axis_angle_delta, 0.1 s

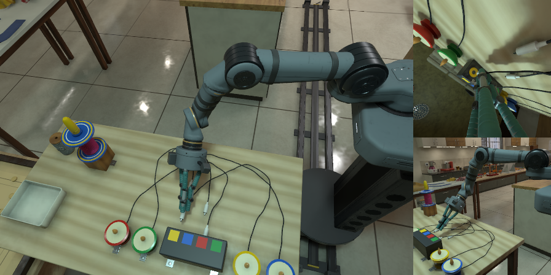R 616 383 57, -2 77 -64, 1 -64 -77, 9. Base. Camera 418 604 855, 20 -52 -83, -96 -26 -7

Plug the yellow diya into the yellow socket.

position: 0.1 1.5 -0.4; rotation: 0.19 -0.44 -0.88 0.4; gripper: 0.0
base: 0.0 0.0 0.0
